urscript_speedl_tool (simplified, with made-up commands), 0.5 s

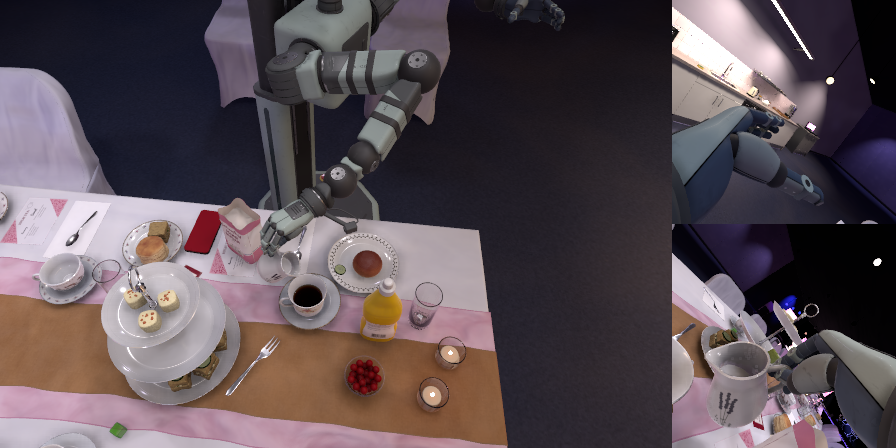R -122 717 476, -53 79 -31, -57 -60 -56, 0, tips 12 43 101, 18 40 104, 6 43 104, -10 36 102. L 447 451 921, -24 -6 -97, -96 18 22, 81, tips 13 10 103, 18 -89 104, 3 -89 105, -11 -90 102. Camera 867, 1 80 61, 100 -1 0

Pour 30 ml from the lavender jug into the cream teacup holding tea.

right: speedl(in_tool([0.000, 0.000, 0.000, 0.00, 0.00, 0.00]), a=5)
right: rq_move(255)
right: set_thumb([0.000, 0.000, -0.002])
right: set_index([0.000, 0.003, 0.001])
right: set_middle([0.000, 0.000, 0.000])
right: set_ring([0.000, 0.000, 0.000])
left: speedl(in_tool([0.000, 0.000, 0.000, 0.00, 0.00, 0.00]), a=5)
left: rq_move(0)
left: set_thumb([0.000, 0.000, 0.000])
left: set_index([0.000, 0.000, 0.000])
left: set_middle([0.000, 0.000, 0.000])
left: set_ring([0.000, 0.000, 0.000])
